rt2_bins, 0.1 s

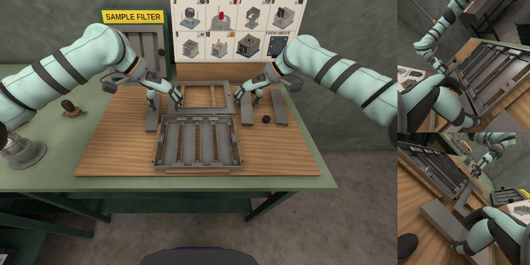R 616 -169 33, 0 0 -100, 12 99 0, 34, tips 13 16 104, 18 63 105, 3 63 105. L 547 100 81, 0 0 -100, -5 100 0, 58, tips 12 -4 104, 18 -74 106, 3 -74 105. Base. Head 0 40. Camera 190 0 423, 61 0 -79, 0 -100 0

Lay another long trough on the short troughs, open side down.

0 127 129 139 128 128 128 194 128 128 128 128 128 128 128 128 128 138 141 127 127 128 130 72 128 128 128 128 128 128 128 128 128 128 128 128 128 128
